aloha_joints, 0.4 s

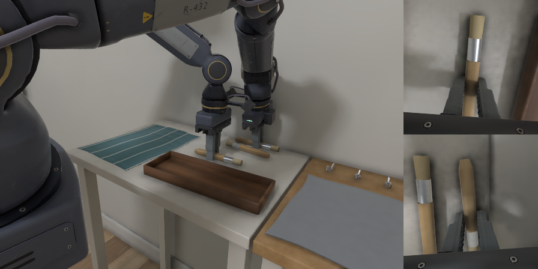R joints 4 74 16 55 -49 45 -70, 693 -133 17, 27 4 -96, 95 14 27, 16. L joints -22 78 11 62 -36 55 -30, 538 -84 12, 0 0 -100, -98 -18 0, 15. Torso joints 535. Camera 43 -472 296, 71 62 -34, 66 -75 3
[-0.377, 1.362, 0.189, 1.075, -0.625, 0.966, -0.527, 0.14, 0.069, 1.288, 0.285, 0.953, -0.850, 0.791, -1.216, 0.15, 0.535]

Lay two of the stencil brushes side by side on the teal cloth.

[-0.382, 1.338, 0.192, 1.088, -0.620, 0.979, -0.526, 0.11, 0.069, 1.264, 0.284, 0.981, -0.849, 0.784, -1.208, 0.11, 0.535]
